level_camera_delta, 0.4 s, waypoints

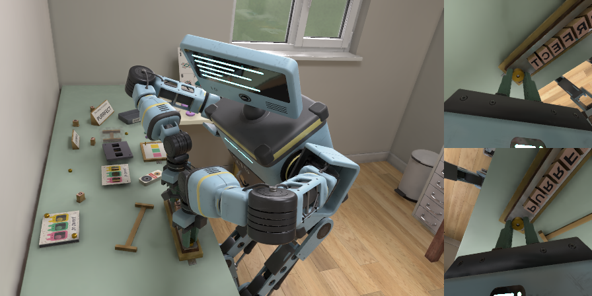R -89 755 989, 0 100 1, -44 1 -90, 23. L -22 752 780, 0 100 0, 61 0 79, 23. Base. Camera 803, 5 48 87, 100 -10 0

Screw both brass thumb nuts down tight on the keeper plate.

R500501499500611500495 L499501501501610499495 B500500500
